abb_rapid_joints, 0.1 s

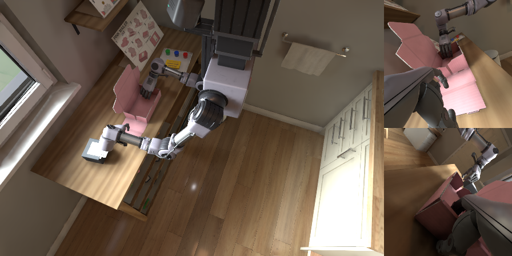R joints 16 -6 91 35 -88 -87, 522 -117 17, 28 6 -96, 4 100 8, 50, tips 15 13 124, 23 78 125, 5 79 125, -14 80 122, -35 80 110. L joints 26 13 79 57 -96 -70, 533 228 47, -3 -16 -99, -22 96 -15, 30, tips 15 -16 109, 24 -78 110, 5 -43 74, -11 -40 66, -27 -38 60. Torso joints 659. Base. Camera -48 689 1286, 15 -44 -88, -96 -29 -2
T_ROB_R: MoveAbsJ [15.6,-5.7,91.0,34.8,-88.3,-87.3], vmax, fine, tool0;
T_ROB_R: g_MoveTo 50.3;
T_ROB_R: Set_thumb [14.8,13.4,124.2];
T_ROB_R: Set_index [23.3,78.3,125.1];
T_ROB_R: Set_middle [5.0,79.2,125.4];
T_ROB_R: Set_ring [-13.7,79.8,121.6];
T_ROB_R: Set_little [-35.0,79.9,109.6];
T_ROB_L: MoveAbsJ [25.9,12.8,79.2,57.5,-96.1,-69.5], vmax, fine, tool0;
T_ROB_L: g_MoveTo 30.0;
T_ROB_L: Set_thumb [15.4,-15.6,108.6];
T_ROB_L: Set_index [23.7,-77.8,110.1];
T_ROB_L: Set_middle [5.0,-43.5,74.2];
T_ROB_L: Set_ring [-11.3,-39.9,65.9];
T_ROB_L: Set_little [-27.1,-37.8,59.8];
Set_torso [659.0];
Set_base [0.0,0.0,0.0];

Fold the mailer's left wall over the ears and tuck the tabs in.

T_ROB_R: MoveAbsJ [15.4,-5.8,90.2,34.4,-87.5,-87.9], vmax, fine, tool0;
T_ROB_R: g_MoveTo 49.5;
T_ROB_R: Set_thumb [15.1,14.5,124.0];
T_ROB_R: Set_index [23.7,79.0,125.3];
T_ROB_R: Set_middle [5.0,79.9,125.4];
T_ROB_R: Set_ring [-13.9,80.4,121.6];
T_ROB_R: Set_little [-34.6,80.6,109.6];
T_ROB_L: MoveAbsJ [26.6,11.9,75.7,54.3,-96.3,-77.0], vmax, fine, tool0;
T_ROB_L: g_MoveTo 29.9;
T_ROB_L: Set_thumb [15.4,-15.8,107.9];
T_ROB_L: Set_index [23.6,-77.9,110.1];
T_ROB_L: Set_middle [5.0,-43.2,74.2];
T_ROB_L: Set_ring [-11.3,-40.0,65.7];
T_ROB_L: Set_little [-27.1,-37.8,59.9];
